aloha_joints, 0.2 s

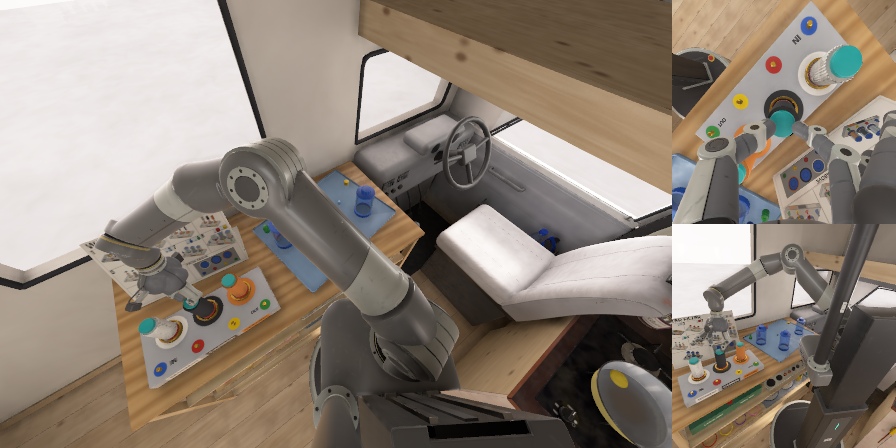R joints -47 49 36 84 -36 64 -6, 216 608 198, -19 5 -98, 30 95 -1, 21, tips 0 -23 176, 30 125 157, 0 21 178, -30 121 161. Torso joints 841. Base. Camera 10 153 897, 55 -2 -84, -5 -100 0
[-0.823, 0.862, 0.629, 1.468, -0.625, 1.119, -0.113, 0.14, 0.000, -0.023, 0.176, 0.030, 0.125, 0.157, 0.000, 0.021, 0.178, -0.030, 0.121, 0.161, 0.841, 0.000, 0.000, 0.000]

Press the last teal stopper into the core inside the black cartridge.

[-0.821, 0.859, 0.630, 1.469, -0.624, 1.119, -0.114, 0.16, 0.000, -0.024, 0.176, 0.030, 0.124, 0.157, 0.000, 0.022, 0.178, -0.030, 0.124, 0.158, 0.842, 0.000, 0.000, 0.000]
